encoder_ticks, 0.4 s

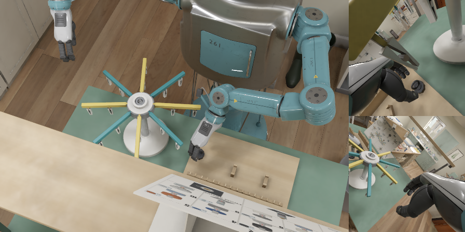R joints 149 85 -107 105 102 -85 3, 426 -420 333, 0 0 -100, 94 34 0, 44, tips 15 17 124, 22 76 125, 4 76 125. L joints 103 22 -109 116 48 -71 96, 471 29 70, 0 0 -100, -98 18 0, 52, tips 15 -14 125, 21 -80 125, 4 -80 125. Torso joints 297. Base. Camera 1098 232 1400, -46 -21 -86, -38 92 -2
3743,3011,835,3242,3213,1083,2084,44,15,17,124,22,76,125,4,76,125,3216,2300,803,3363,2591,1235,3136,52,15,-14,125,21,-80,125,4,-80,125,297,0,0,2048

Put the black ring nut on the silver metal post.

3743,3011,835,3242,3213,1083,2084,44,15,17,124,22,75,125,4,76,125,3169,2288,780,3343,2529,1240,3154,52,15,-14,125,21,-80,125,4,-80,126,297,0,0,2048
